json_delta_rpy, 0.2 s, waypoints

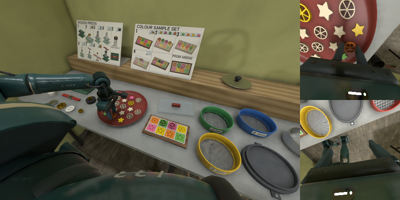R 316 -271 221, 0 0 -100, 0 -100 0, 110. L 337 408 33, -1 1 -100, -96 -29 1, 34. Base. Head 30 42. Camera 102 42 483, 65 37 -67, 49 -87 0

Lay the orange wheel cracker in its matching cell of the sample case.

{"right": {"position": {"x": 0.0, "y": -0.1, "z": 0.0}}, "left": {"position": {"x": 10.3, "y": -24.1, "z": 30.0}, "rotation": {"roll": 0.0, "pitch": 0.0, "yaw": 4.5}, "grip": 0.29}, "base": {"forward": -0.1, "left": 0.2, "turn_left": 0.0}, "head": {"pan": -0.1, "tilt": 0.0}}
